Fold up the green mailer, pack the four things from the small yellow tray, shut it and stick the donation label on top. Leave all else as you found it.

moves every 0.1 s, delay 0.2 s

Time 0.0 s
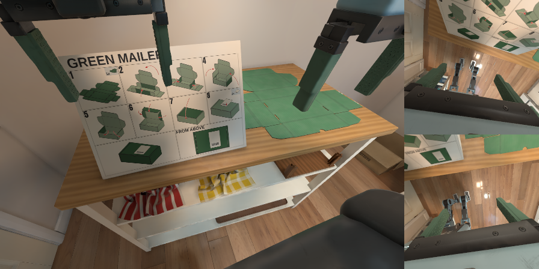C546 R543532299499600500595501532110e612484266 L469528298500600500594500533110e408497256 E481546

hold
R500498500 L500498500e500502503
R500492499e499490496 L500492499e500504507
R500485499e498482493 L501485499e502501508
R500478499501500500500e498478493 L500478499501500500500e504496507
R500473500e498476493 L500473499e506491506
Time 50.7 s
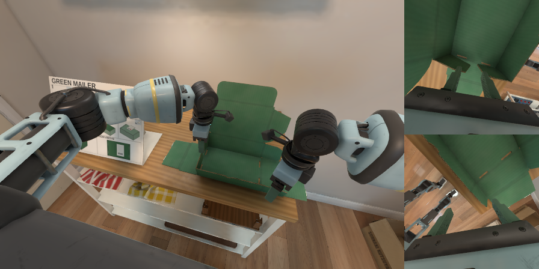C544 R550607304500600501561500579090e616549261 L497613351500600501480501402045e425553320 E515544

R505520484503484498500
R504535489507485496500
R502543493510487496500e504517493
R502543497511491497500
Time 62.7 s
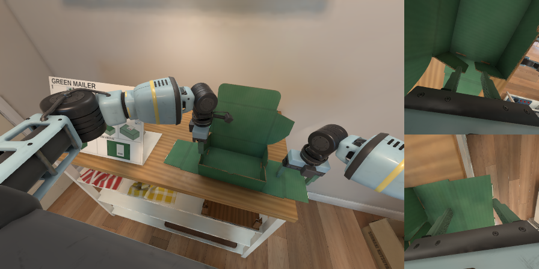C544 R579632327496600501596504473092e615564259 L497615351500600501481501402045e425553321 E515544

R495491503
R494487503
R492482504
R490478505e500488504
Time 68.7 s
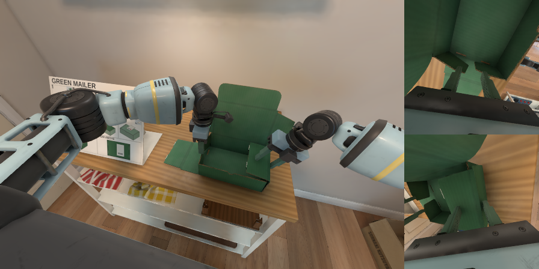C544 R549615334465593512589537474048e612561263 L497615351500600501481501402045e425553321 E515544

R501518508503501481500
R503520507505502482500
R504520506506503482492
R504518505506503484500
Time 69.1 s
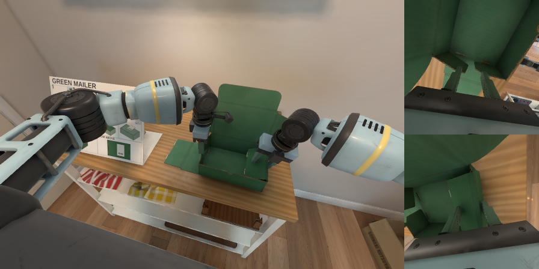C544 R549621336491598518596514474047e606558269 L497615351500600500481501402044e425554320 E515544

R503519505505502486490
R504518503504502489490
R502516502503502492490
R504514500501501495500
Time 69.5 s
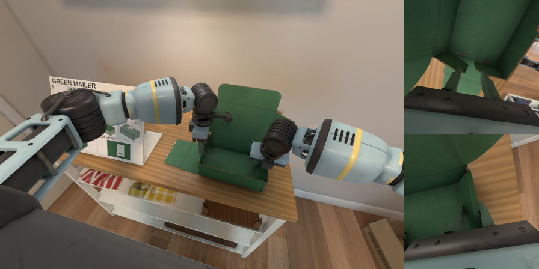C544 R551626338513596526595496470031e601558273 L497615351500600500481500402044e425554321 E515544

R500500502499500501500 L500502502500500500500
hold
hold
hold
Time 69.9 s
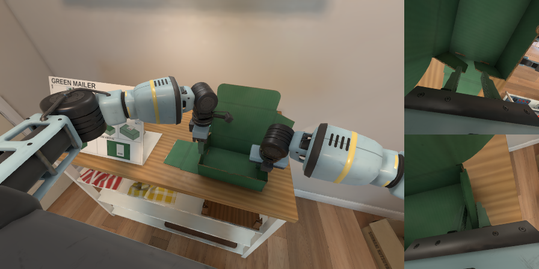C544 R552626337514595527595495469023e601558272 L497614350500600500481500402046e425553320 E515544

hold
R500504499500500498500
R501508498500500496500
R502509497499501496500 L500503501
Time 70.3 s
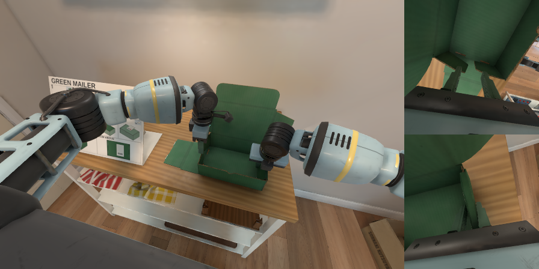C544 R552627337515595527595494469022e601558272 L497614351500600500481500402046e425553320 E515544

R503508497499501497490
R502507498500500499490
R502506499500500501491
R502505499500499502492
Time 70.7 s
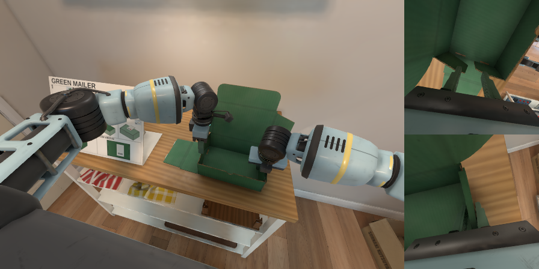C544 R553628337517595528595492469016e601559272 L497614351500600500481500402046e425553320 E515544

R502505499501499503493
R502505499504500499495
R502504499507500495500
R502505499506500495495
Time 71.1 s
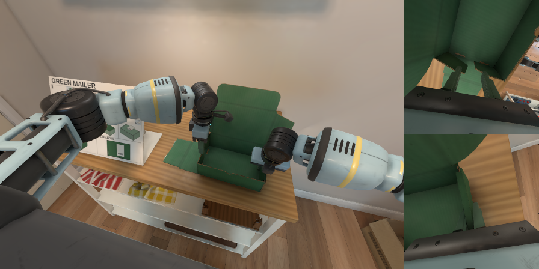C544 R553629337512594531595498470009e604560270 L497614351500600500481500402046e425553320 E515544

hold
hold
R502505499507500496500
R502506499511500494500e502502498
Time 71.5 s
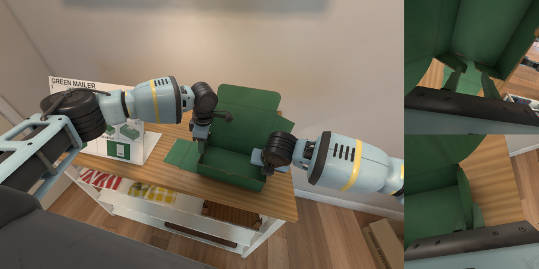C544 R553628337514593534595497469009e604560270 L497614351500600500481500402046e425553320 E515544

R502510499509499495500
R501514499506499496500
R501517498
R501519498501499497500 L500500500
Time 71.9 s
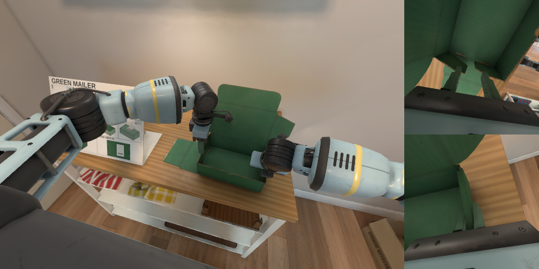C544 R553628337517588544595498469009e605560270 L497614351500600501481501402046e425553320 E515544

R501520497 L500488500
L499476501499498500500
L496479502499493499500
L493492500499488498500
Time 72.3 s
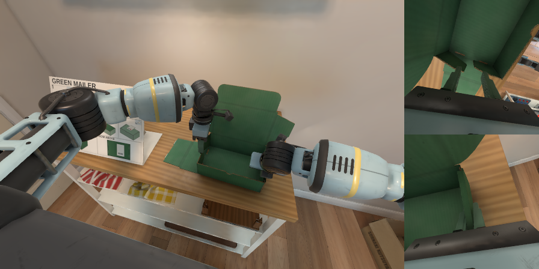C544 R553629338518587545595497469009e605561270 L496609351500600500482500402046e425551321 E515544

L492499500499486498500
L492501500499487498500
L495501501499492499500
hold
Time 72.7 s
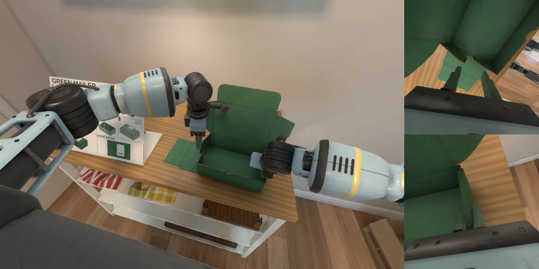C544 R553628338518587545595497469009e605561270 L493607350503600499501499400046e420551320 E515544

hold
hold
hold
R501520497499499498506
hold
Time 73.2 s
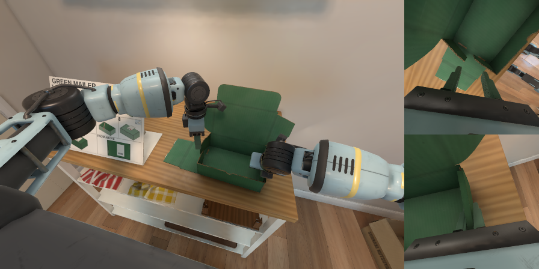C544 R553628338518587545595497469009e605561270 L492607350503600499503499400046e419551320 E515544

R501520497499499498506
R501519498
hold
R501519498
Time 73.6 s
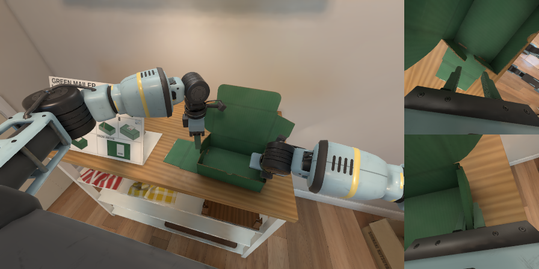C544 R553629337517588545595497469010e604561270 L492607350503600499503499400046e419551320 E515544

hold
hold
hold
hold
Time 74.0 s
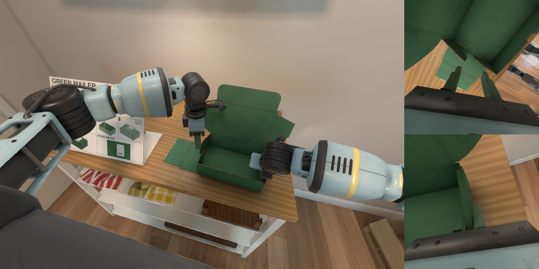C544 R553630337517588544595497469009e604561270 L492607350503600499503499400046e419551320 E515544

hold
hold
hold
hold
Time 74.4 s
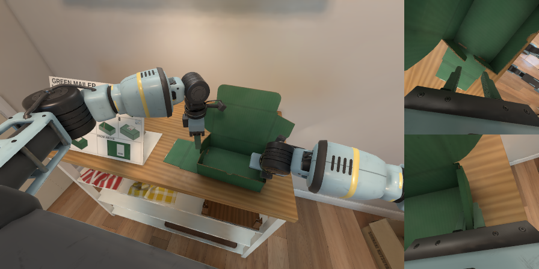C544 R553630337517588544595497469009e604561270 L492607350503600499503499400046e419551320 E515544

R501512498497499499504 L499502499500492500505
R501507497494499500500 L497504497499484500510e495499499
R501503498495499500500 L497504496499482500500
R502501499 L497503496499482500505
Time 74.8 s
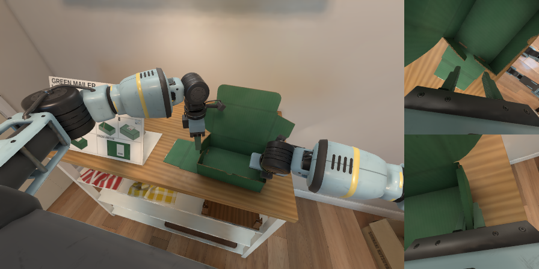C544 R553630337517589542595497469010e604561269 L492608349504600499515498401056e418551319 E515544

R505501498 L496504495499482500500
R508501497498498499500 L496504495500482500505
R513501497499496499500 L497504494499482500500
R518502496499494499500 L497505494499482500505
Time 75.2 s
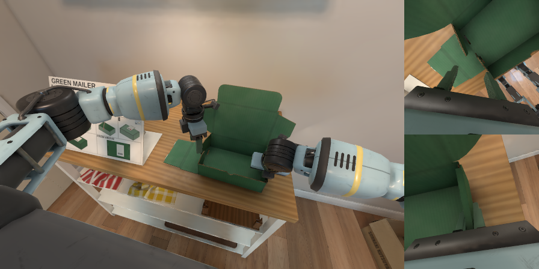C544 R555630336515590540596497471009e606560268 L490609347504600499542497409066e416552319 E515544

R523502495499493499500 L496505495499482500500
R524502494499493499500e516493486 L496504495499482500505e495500499
R522501495499494499500 L497504495499482500500e496499499
R520501496499495498500 L497504495499482500505
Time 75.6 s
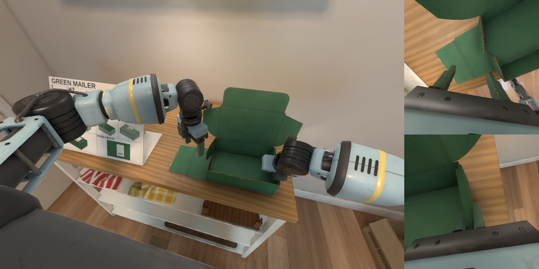C544 R563630334511590541598497481009e613559262 L489610345505600499565496424076e413553318 E515544

R515501497499496499500 L496505495499482500500
R509502498499497499500 L496505495499482500504
R504502499 L497504495499482500500
L497504495499482500505
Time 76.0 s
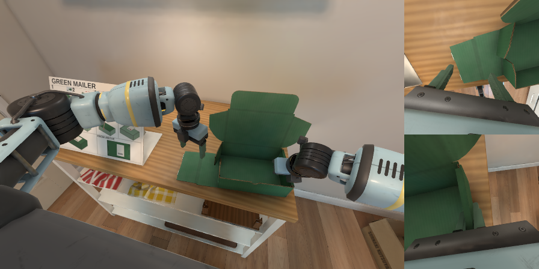C544 R570630333509591542599497487009e617557257 L487612343505600499584495446085e411554318 E515544

L496507495499482500500
L496511496500483500500
L496521497500484501500
L497531499499486501500e500512499
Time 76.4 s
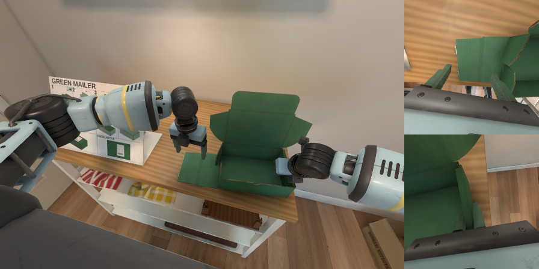C544 R570630333508590542599497487009e618557257 L486614341506600500595494470090e409556317 E515544

L499535500499491500500e501513499
L500532500500496500500
L500526500
L500520500
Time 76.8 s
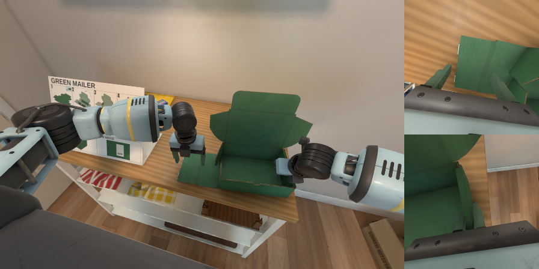C544 R570629333508590542599497487009e618557257 L485628340505600499599495485090e409561316 E515544

L500511500
hold
hold
hold
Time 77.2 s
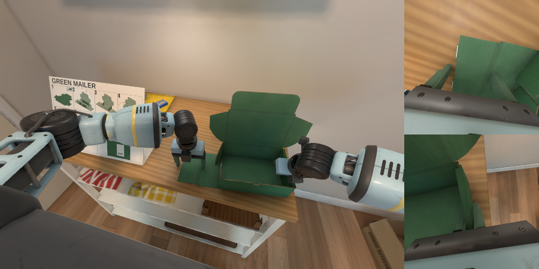C544 R570630333509590542599496487009e618557257 L485632341504600500599496485090e410563316 E515544

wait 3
R501500500
hold
R501501500
hold
hold
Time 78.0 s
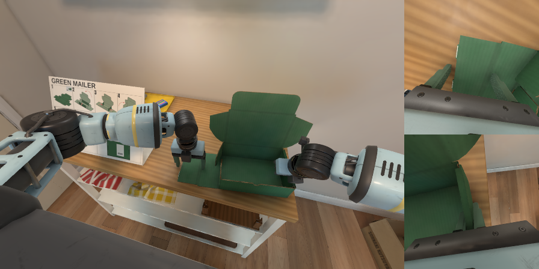C544 R570630333509590542599496487009e618557257 L485631340504600500599496485090e410563316 E515544

R501505500 L505506499
R501509500 L510506498
R501509500 L512505498
L510505498
L507504499
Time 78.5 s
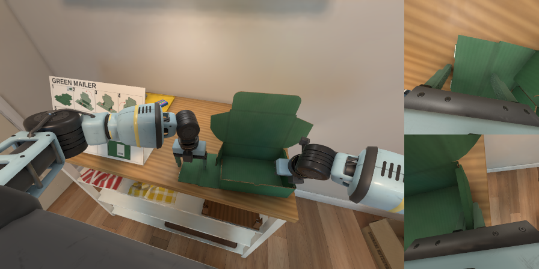C544 R571630333508590542599497487009e618558257 L487632340504600500599496485090e412564317 E515544

hold
L505501499
L505499499
L506494499
L506488499
